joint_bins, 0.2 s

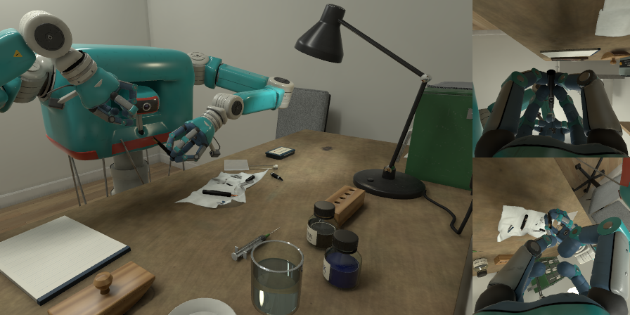R joints 49 64 -16 133 110 -83 -18, 329 -166 192, -4 63 -78, -5 78 63, 6, tips 0 0 123, 19 0 91, 0 20 91, -19 0 91. L joints 70 43 -72 122 -103 28 130, 342 -62 91, -5 -88 -48, 73 29 -61, 11, tips 0 12 121, 12 0 121, 0 -12 121, -12 0 121. Torso joints 310. Camera 930 -500 315, -63 72 -31, 75 66 -1

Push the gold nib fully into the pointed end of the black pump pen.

128 128 128 128 128 128 128 37 128 114 134 134 128 138 128 133 138 123 128 138 128 128 128 128 128 128 128 0 128 129 129 128 128 128 128 128 128 128 128 128 128
